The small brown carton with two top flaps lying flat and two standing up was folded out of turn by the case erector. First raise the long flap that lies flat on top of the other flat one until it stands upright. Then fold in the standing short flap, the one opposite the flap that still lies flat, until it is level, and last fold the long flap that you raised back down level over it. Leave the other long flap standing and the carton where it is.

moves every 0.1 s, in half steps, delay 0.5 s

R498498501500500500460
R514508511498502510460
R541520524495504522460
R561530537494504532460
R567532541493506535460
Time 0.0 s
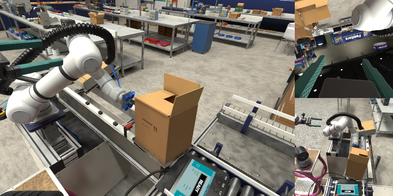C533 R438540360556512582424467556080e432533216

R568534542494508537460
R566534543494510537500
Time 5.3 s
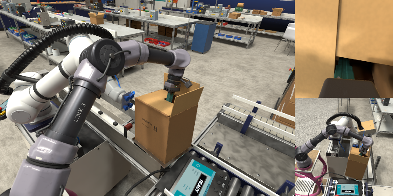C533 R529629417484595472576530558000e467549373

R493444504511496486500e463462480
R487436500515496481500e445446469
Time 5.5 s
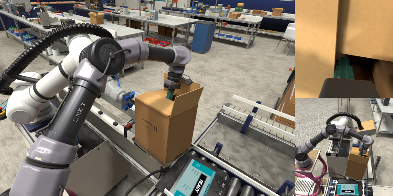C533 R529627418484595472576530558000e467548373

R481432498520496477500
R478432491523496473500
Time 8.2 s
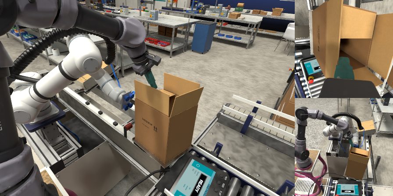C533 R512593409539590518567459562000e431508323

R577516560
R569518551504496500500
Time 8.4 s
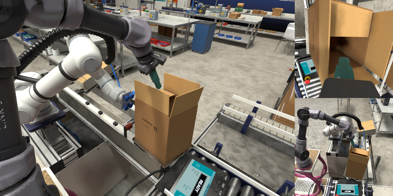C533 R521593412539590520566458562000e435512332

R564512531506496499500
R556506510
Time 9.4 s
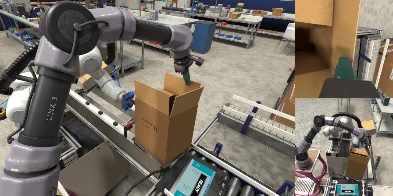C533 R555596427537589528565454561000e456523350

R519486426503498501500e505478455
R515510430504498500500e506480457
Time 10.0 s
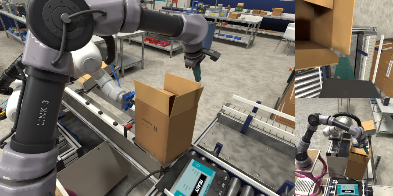C533 R560584413536588532563452560000e457517339

R472524525
R468506534
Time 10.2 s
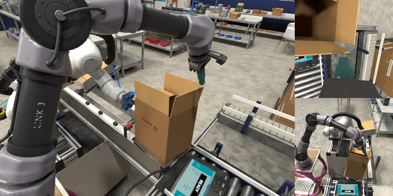C533 R562585406536587534563451560000e457515335

R459500547
R452504552
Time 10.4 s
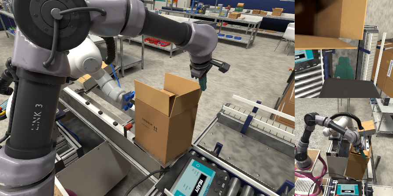C533 R563591402535587536563450559000e458514332

R449518554e475508526
R450532552e477510529
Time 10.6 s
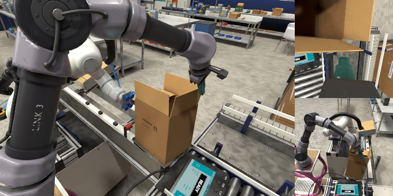C533 R561595403534586537563450560000e458514333

R455550544e484512530
R461556535502500499500e490512525
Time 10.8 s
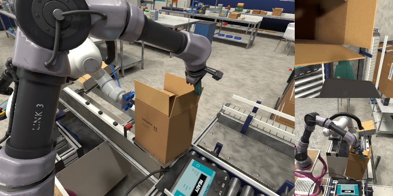C533 R559596406534586537563450560000e457514333

R471556523e495512522
R481546512e500510518
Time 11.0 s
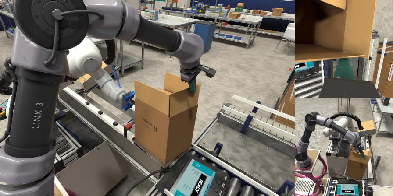C533 R554596411534586537563450560000e455515335

R490538503
R493530499
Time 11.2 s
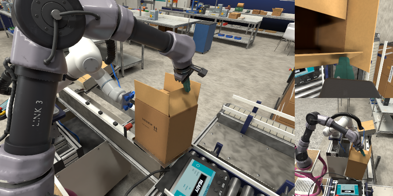C533 R548601418534586537563450560000e452516340

R495516498
hold
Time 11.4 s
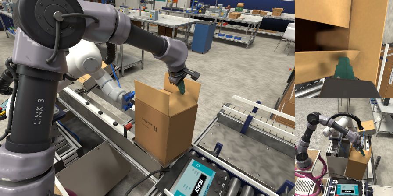C533 R545607421535586537562449559000e451518342

R497498499
hold
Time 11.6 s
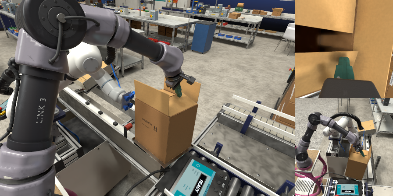C533 R544611422535586537562449559000e451518343

R496492497
R484462495502498499500
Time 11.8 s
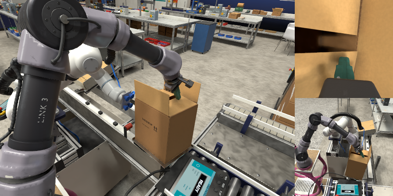C533 R543615422535586537562449559000e452519344

R469430491504498500500
R455408486504498500500
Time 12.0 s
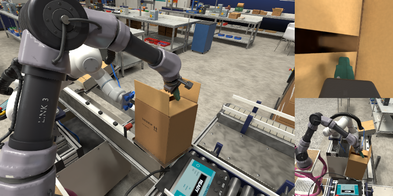C533 R543616423535586537562449559000e452519344

R449404483504498500500
R440404474504496500500
R432410466
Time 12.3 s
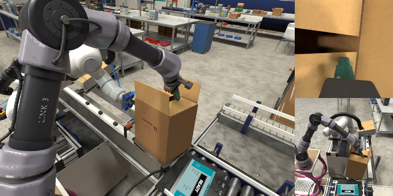C533 R543615422535586537562449559000e452519344

R422424458504498500500
R413442454504498500500
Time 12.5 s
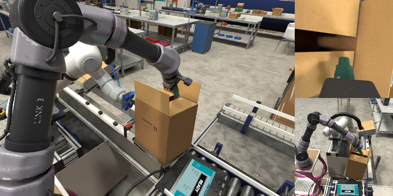C533 R540609422534585539562448559000e449516340

R412464448504498500500
R416486448503496501500
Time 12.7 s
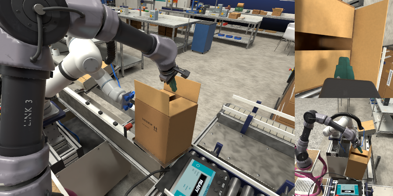C533 R535599420534585540561447559000e446512333

R427510451503496501500
R442528459504498500500
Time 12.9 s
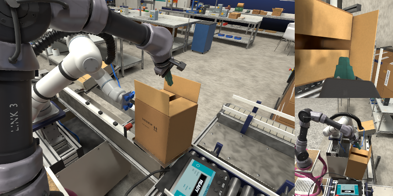C533 R529590417534584542561446559000e442509323

R462546472
R483550484
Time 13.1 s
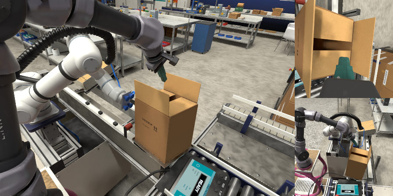C533 R520584412534583544560445558000e440505311

R505542502
R522528518
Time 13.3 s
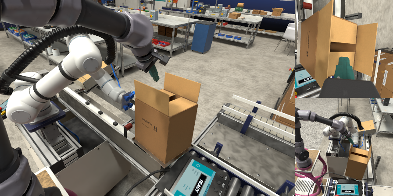C533 R510582406533583546559444558000e442504293

R538514532
R546506540
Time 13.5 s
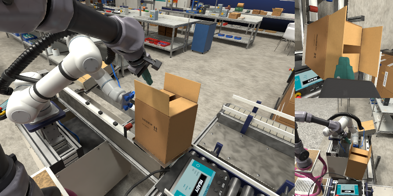C533 R504586402533582547559443557000e443504288

R554512542
R556526542e490516601
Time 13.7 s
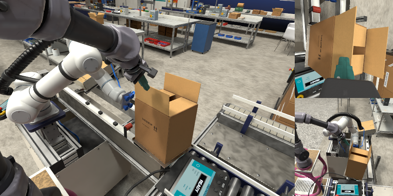C533 R503590401533582548559443557000e443504289

R554544538e499520598
R545554533e513522585
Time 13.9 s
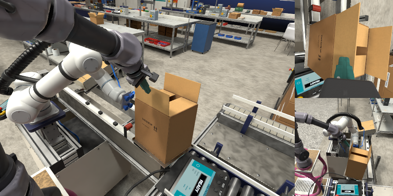C533 R506594402533582547559443557000e442504294

R537558520e522520563
R522552509e523514542
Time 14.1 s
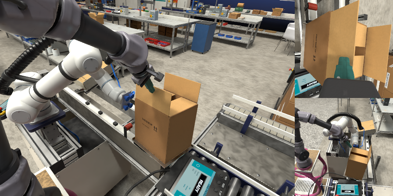C533 R510595406532582547559444558000e441504302

R513542503e520510526
R506530499e514506515
